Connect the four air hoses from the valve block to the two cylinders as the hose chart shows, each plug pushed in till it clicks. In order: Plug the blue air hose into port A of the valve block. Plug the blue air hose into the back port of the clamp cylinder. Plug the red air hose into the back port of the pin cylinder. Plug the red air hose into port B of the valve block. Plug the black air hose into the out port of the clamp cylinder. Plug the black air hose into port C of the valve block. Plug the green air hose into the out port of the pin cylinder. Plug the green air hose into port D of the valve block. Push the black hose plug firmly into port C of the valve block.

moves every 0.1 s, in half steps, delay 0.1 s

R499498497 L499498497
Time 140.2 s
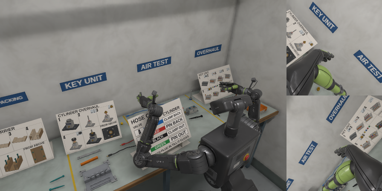C531 R638674563401500514514512598096t515488623i521606624m504606625r487607622l472604602e688746515 L497665527529517594596498471096t515512623i521394624m504394625r487393622l472396602e486721438

R499494497 L499494497
R499484497e500488500 L499486497e500488500
R501472498e498474499 L501474498e501476498
R501460498e499464497 L499462497e501462498
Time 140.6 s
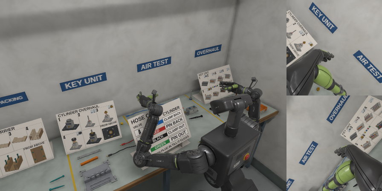C531 R638671563401500514514512598096t515488623i521606624m504606625r487607622l472604602e688743516 L497662527529517594596498471096t515512623i521394624m504394625r487393622l472396602e486718438

R499452497e502454501 L499452497e499454502
R499442497e506446506 L499442497e498448506
R499448497e504450506 L501448498e499452504
R499454497e501458503 L501456498e499458502
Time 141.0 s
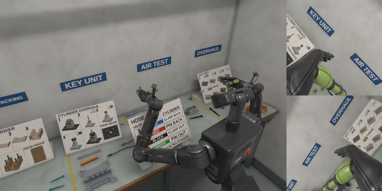C531 R638662563401501514514512598096t515488623i521606624m504606625r487607622l472604602e689735516 L497653527529517594596498471096t515512623i521394624m504394625r487393622l472396602e486710438

R499460496e499464497 L499462496e501464498
R499458496e499460497 L499458496e501460498
R499456497e498460499 L499456497e500458500
R501456498e500458500 L499454497e500458500
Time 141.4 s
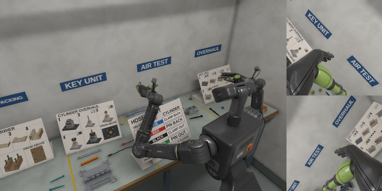C531 R638653563401501514514512598096t515488623i521606624m504606625r487607622l472604602e689726516 L497644527529517594596498471096t515512623i521394624m504394625r487393622l472396602e486701439

R501456496e500458500 L499456496e500458500
R499456496e500460500 L499458496e501460498
R499454496e500458500 L499456496e500460500
R499456496e498460499 L499458496e500460500
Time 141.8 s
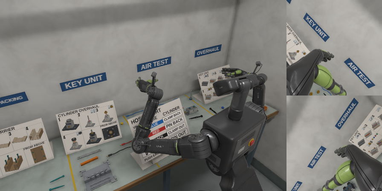C531 R638643563401500514514512598096t515488623i521606624m504606625r487607622l472604602e689715516 L497634527529517594596498471096t515512623i521394624m504394625r487393622l472396602e486689439

R501458496e498460499 L501458496e500460500
R501458498e500460500 L501458496e500460500
R499462497e499464497 L499462497e501462498
R499472496e492474491 L499472497e500472494
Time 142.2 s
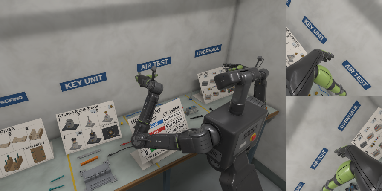C531 R638635564401500514514512598096t515488623i521606624m504606625r487607622l472604602e689708516 L497626527529517594596498471096t515512623i521394624m504394625r487393622l472396602e486683439

R499486496 L499486496e500486494
hold
hold
R501494496
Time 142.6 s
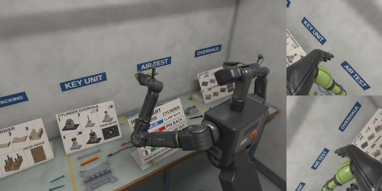C531 R638633563401500514514512598096t515488623i521606624m504606625r487607622l472604602e688705515 L497624527529517594596498471096t515512623i521394624m504394625r487393622l472396602e486679438

hold
hold
Lm500503500
Li498500500m500520498r500513502l500503502
Li496500500m500547483r501546492l502524507
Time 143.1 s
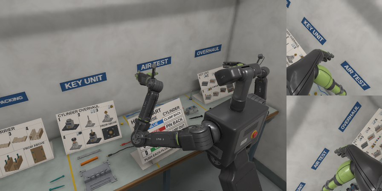C531 R638633563401500514514512598096t515488623i521606624m504606625r487607622l472604602e688705515 L497624527529517594596498471096t515512623i521394624m504400625r487396622l472396603e486679438

Li495500500m502556459r502561468l506556494
Lm502540454r502551450l507561465
Li498500500m502516466r501521456l504539454
Lr501505475l502511464
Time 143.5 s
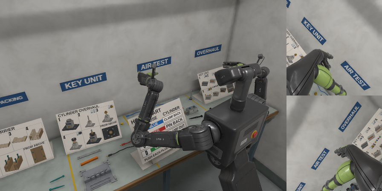C531 R638633563401500514514512598096t515488623i521606624m504606625r487607622l472604602e688705515 L497624527529517594596498471071t515512623i516396624m506456579r490460577l479462575e486679438

Ll500500488
Lr501500496l501500498
Rm500497500 Lr500500498l501500498
Ri498500500m500480498r500487501l500497502
Ri496500500m500453483r500460494l502476507 Lr500500499
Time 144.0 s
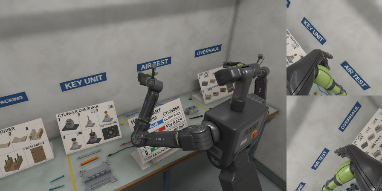C531 R638633563401500514514512598096t515488623i521606624m504606625r487607622l472604602e688705515 L497624527529517594596498471072t515512623i516395624m506456574r490460567l479462563e486679438

Ri495500500m502444459r502439468l506444494
Rm502460454r503448451l507439465 Ll500499499
Ri498500500m502484466r502475452l505461454
Rr501495473l502489464
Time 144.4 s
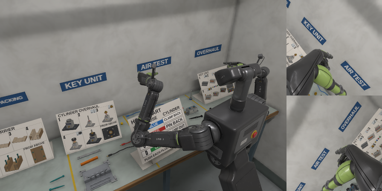C531 R638633563401500514514512598073t515488623i516605624m506547589r489545593l477549597e688705515 L497624527529517594596498471072t515512623i516395624m506456574r490460566l479462561e486679438

Rl500500488
Rl501500497
R497496497l501500498
R491492495499496504500
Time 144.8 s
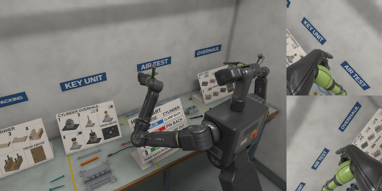C531 R638633563401500514514512598072t515488623i516605624m506544575r490540567l479538563e688705515 L497624527529517594596498471072t515512623i516395624m506456574r490460566l479461560e486679438

R484486491499490508500
R475480488498486512500e496496505
R464474482494480517500l500501499e498494508
R455468477491474522500e498492512
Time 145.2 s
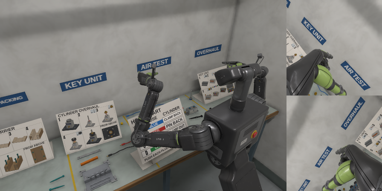C531 R635630562400495507507514599072t515488623i516605624m506544574r490540566l479538561e688704516 L497624527529517594596498471072t515512623i516395624m506456574r490460566l479461560e486679438

R450462473487468527500e495490515
R447456470482462530500e494488517
R444452465476456534500e494486519
R447448462469452536500e493486521
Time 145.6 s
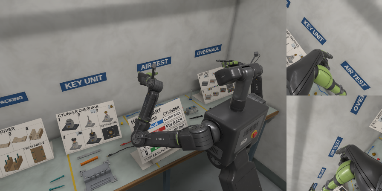C531 R623621556405473483476524594072t515488623i516605624m506544574r490540566l479539560e687701521 L497624527529517594596498471072t515512623i516395624m506456574r490460566l479461560e486679438

R451444463461450538500e493484523
R454440466454446540500e492480525
R456440473443442539500e492480525
R463442486435440538500e490478524
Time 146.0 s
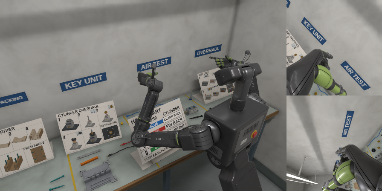C531 R614609549425444465440535572072t515488623i516605624m506544574r490540566l479539560e686698524 L497624527529517594596498471072t515512623i516395624m506456574r490460566l479461560e486679438

R465446499428440536500e490478524
R464454514421440531500e488476525
R460460525414442527500e488474525
R456470538411444522500e488472525
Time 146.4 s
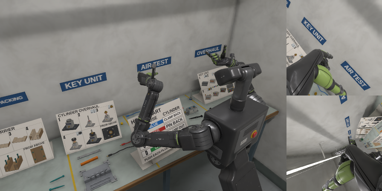C531 R606596551462409483408537509072t515488623i516605624m506544574r490540566l479539560e683691531 L497624527529517594596498471072t515512623i516395624m506456574r490460566l479461560e486679438

R448486551406446518500e488470525
R440502563402448517500e486470525
R435516565401452514500
R429526557405456509500
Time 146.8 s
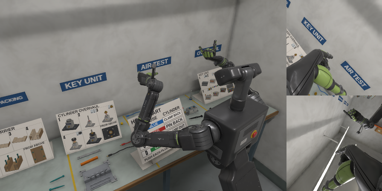C531 R597593563472409530410514459072t515488623i516605624m506544574r490540566l479539560e681686535 L497624527529517594596498471072t515512623i516395624m506456574r490460566l479461560e486679438

R424532541410458507500
R421536523417462505500
R421538510422466502500
R421544504424472501500e479456525
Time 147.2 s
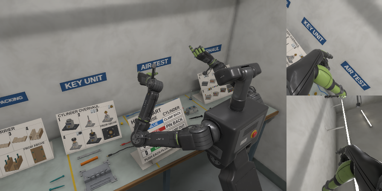C531 R580602575461442572427471438072t515488623i516605624m506544574r490540566l479539560e676679541 L497624527529517594596498471072t515512623i516395624m506456574r490460566l479461560e486679438

R426552501427478498500e478454522
R435558500430482496500e481456519
R444564499433488493500e480458517
R454568498435494492500e485454514
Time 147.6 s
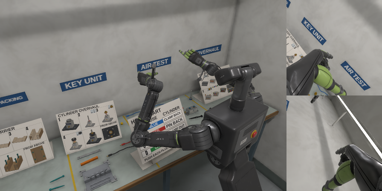C531 R564615577447486584437440451072t515488623i516605624m506544574r490540566l479539560e672671545 L497624527529517594596498471072t515512623i516395624m506456574r490460566l479461560e486679438

R463568497440498491500e490454511
R473566500446504491500e491458510
R483564501450508492500e491462508
R491562501454510492500e492464506
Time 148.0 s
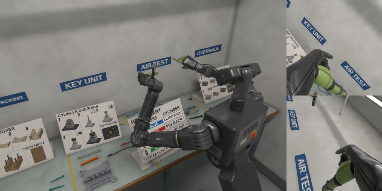C531 R555632577446527580434427481072t515488623i516605624m506544574r490540566l479539560e669661548 L497624527529517594596498471072t515512623i516395624m506456574r490460566l479461560e486679438

R499556502461512492500e492466504
R504548501467514492500e492470504
R508544502471514493500e492476504
R510538503477512495500e496480501 Le500504500
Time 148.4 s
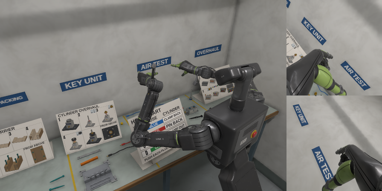C531 R555647578457555571430430511072t515488623i516605624m506544574r490540566l479539560e667653549 L497624527529517594596498471072t515512623i516395624m506456574r490460566l479461560e486679438

R510528503482512496500e496482501
R510522501485510495500e496486501
R507514498490506497500e494486500
R504508499494504498500
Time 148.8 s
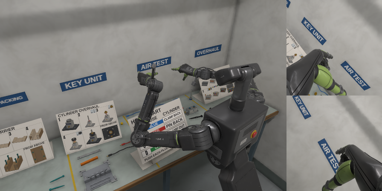C531 R557653579463565567429434525072t515488623i516605624m506544574r490540566l479539560e667651549 L497624527529517594596498471072t515512623i516395624m506456574r490460566l479461560e486679438

hold
hold
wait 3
R501496496
R502494494
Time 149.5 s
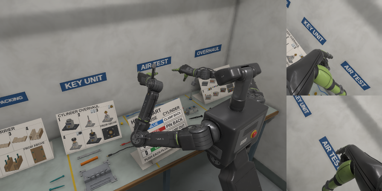C531 R557655579465567566429435528072t515488623i516605624m506544574r490540566l479539560e667650549 L497624527529517594596498471072t515512623i516395624m506456574r490460566l479461560e486679438

hold
hold
hold
R517508506499504497500t500509501i500491501 L497504497496502505500t500491501i500509501
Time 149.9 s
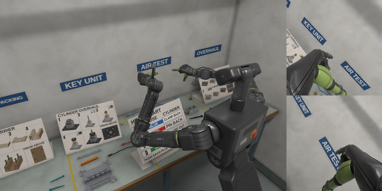C531 R557654579465567566429435528072t515488623i516605624m506544574r490540566l479539560e667649549 L497624527529517594596498471072t515512623i516395624m506456574r490460566l479461560e486679438

R536520514495508496500t500512501i500489501 L490512497491502510500t500488501i500511501
R555532524492512493500t500513501i500487501 L482518496483504513500t500487501i500513501
R570540531488516492500t500510497i499487491 L480524496480504517500t500490497i499513491
R585550536487520489500t500511491i500486486 L476530496474506521500t500489491i500514486
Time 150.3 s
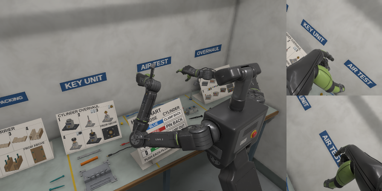C531 R566660583472571565429439536053t515500624i516592625m506544574r490540566l479539560e672651547 L494627527529528592595502469053t515500624i516408625m506456574r490460566l479461560e484678435

R595558537485522489500t501513483i501488483 L472534495471506524500t501487483i501512483
R600560536485522489500t500510485i501490490 L468534494471506526500t500490485i501510490
R602560535487522489500t500511490i501490496e556504470 L470536497471506524500t500489490i501510496
R603560533487524487500t500511496i501489499e552502468 L470534497471506524500t500489496i501511499
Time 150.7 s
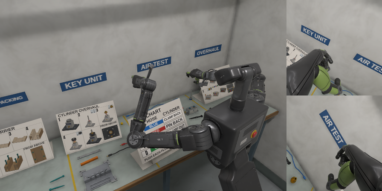C531 R590675592490580559432451555027t516517607i516574608m506544574r490540566l479539560e688653540 L487637526525554581592513462027t516484607i516426608m506456574r490460566l479461560e481673430

R603558531487524489500t502510499i501495500e548504467 L472536495471508526500t502490499i501505500
R603560527487524489500t501505500i500499500 L470538495471508526500t501495500i500501500
R603560525487524487500t500502499i501495498m500500499r500500498l500500499 L470536495471506524500t500498499i501505498m500500499r500500499l500500499
R603558520487522487500t500498500i500498500m500499500r500500499 L472534495471506524500t500502500i500502500m500501500r499500500
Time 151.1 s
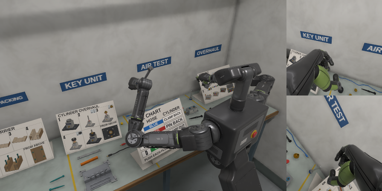C531 R610686597504585553439461569016t517526607i517569608m506544574r490540566l479539560e696654534 L481645525519572567587520455015t517474607i517432608m506456574r490460566l479461560e480670428

R601556520489522490500t500501500 L474534496474506523500t500499500r500500501
R587548516490520491500t500503499i500496499m500500499 L476532496477504520500t500498500i500503500r500500501
R572540511492516491500t501512496i502489495m500500497r500500498l500500498 L480524496480504517500t501489496i502511495m500500497r500500497l500500498
R553528506496512494500t500502499i500497499m500501500r500500501l501500500 L487516496486504512500t500497499i500503499m500499500r500500499l501500500
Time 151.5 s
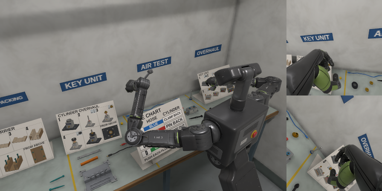C531 R633700601519588543448472581008t517529605i518562606m506543573r490540565l479539559e704655526 L475654524507586550581524446009t517472606i518438606m506457574r490460566l479461559e480667428

R535518503497508497500t500499502i499504502l500500501 L490512497491502510500t500501501i499496501l500500501
R517506499 Lr500500502
Rm500500501 Lr500500501l500500501
R501498498t500499500 L499498496
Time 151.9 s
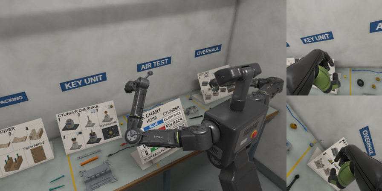C531 R638702602522589541451474583011t517528607i517566608m506544574r490540566l478539560e706655524 L473655524504589546579525445012t517472606i517434607m506456574r490460566l478461560e479667428

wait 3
L501498496
L500496494
hold
L499498496
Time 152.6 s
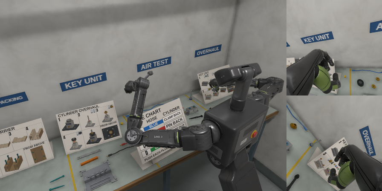C531 R638702602522589541451474583012t517528606i517566608m506544574r490540566l478539560e706655525 L473655524504588546579525445012t517472606i517434607m506456574r490460566l479461560e479667428

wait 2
B500499502
B499498509
B498496520
B497493531
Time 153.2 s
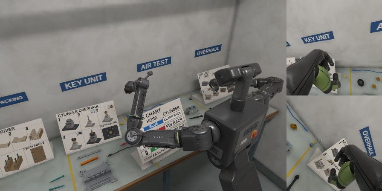C531 R636702603521589541450474583012t517528606i517566608m506544574r490540566l478539560e705655526 L473655522504589546580525445012t517472606i517434607m506456574r490460566l479461560e480667427

B497490541
B496488549
B495486558
R501498498 B494484565
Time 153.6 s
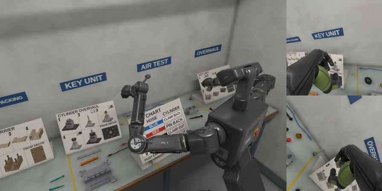C531 R617702606516589544439474575012t517528606i517566608m506544574r490540566l478539560e694655542 L466655505497588547587525457012t517472606i517434607m506456574r490460566l479461560e488667408

B494483571
B494482575
L501498498 B494481579
B494481580
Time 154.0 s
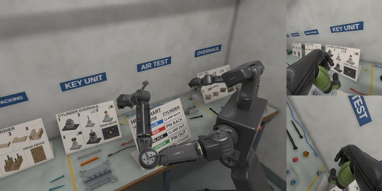C531 R588702607506589546425474560012t517528606i517566608m506544574r490540566l478539560e676655561 L462655475488588545594525477012t517472606i517434607m506456574r490460566l479461560e504667385

B494481581
B494481580
B494481578
B494482574
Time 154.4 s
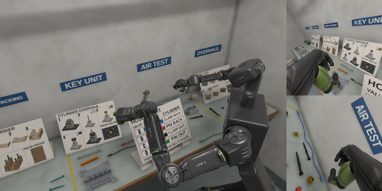C531 R554702601495589546412474541012t517528606i517566608m506544574r490540566l478539560e651655577 L464655443477588541597525500012t517472606i517434607m506456574r490460566l479461560e526667365

B494484569
B495486562
B496487555
B496489546
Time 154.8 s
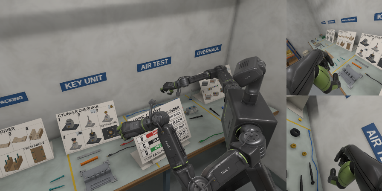C531 R529702589486589544406474522012t517528606i517566608m506544574r490540566l478539560e630655585 L472655416469588535595525519012t517472606i517434607m506456574r490460566l479461560e547667353

B497491537
B498494527
B498496517
hold
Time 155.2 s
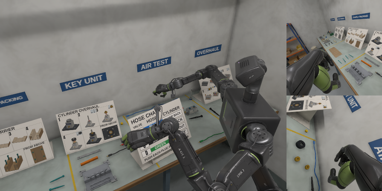C531 R517702582481589542404474513012t517528606i517566608m506544574r490540566l478539560e619655587 L478655404466588532593525528012t517472606i517434607m506456574r490460566l479461560e557667349

hold
hold
hold
hold
